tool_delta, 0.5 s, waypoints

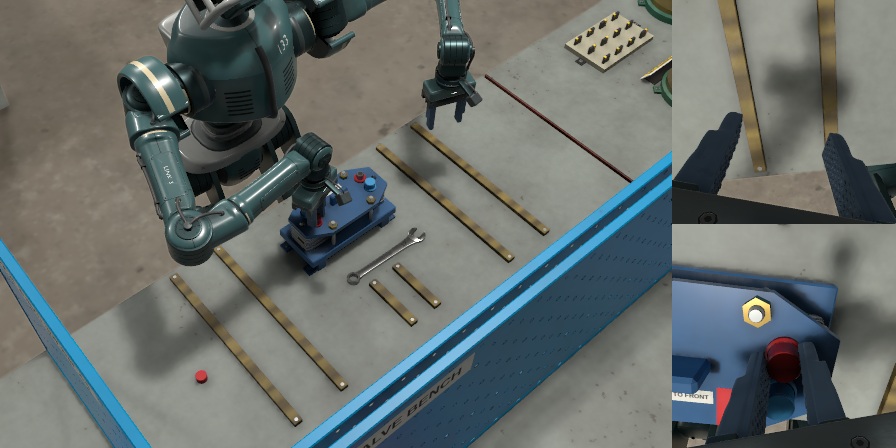R -48 1410 1095, 1 100 0, -50 0 -86, 23. L 248 1371 1350, 0 100 0, -94 0 -34, 60. Base. Camera 2364, 0 80 61, 100 0 0

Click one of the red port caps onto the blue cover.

R500501502500499500477 L501500501500500500500 B500500500
